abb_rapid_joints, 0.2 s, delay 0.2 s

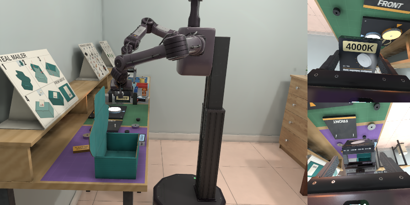R joints 114 22 -121 106 -20 18 -87, 453 109 237, -1 67 -75, -100 -1 0, 102. L joints 92 70 -109 108 -41 32 46, 453 163 172, 0 -74 -67, 100 1 0, 88. Torso joints 811. Base. Camera 286 1475 504, -1 -96 -28, -100 0 3
T_ROB_R: MoveAbsJ [113.7,22.4,-121.3,105.7,-19.6,17.6,-86.7], vmax, fine, tool0;
T_ROB_R: g_MoveTo 102.1;
T_ROB_L: MoveAbsJ [92.0,69.5,-108.8,107.7,-40.9,32.2,46.3], vmax, fine, tool0;
T_ROB_L: g_MoveTo 88.1;
Set_torso [810.7];
Set_base [0.0,0.0,0.0];

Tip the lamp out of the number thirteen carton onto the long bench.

T_ROB_R: MoveAbsJ [112.6,21.2,-121.4,105.0,-19.2,16.6,-86.6], vmax, fine, tool0;
T_ROB_L: g_MoveTo 83.8;
Set_base [0.0,-0.2,0.0];
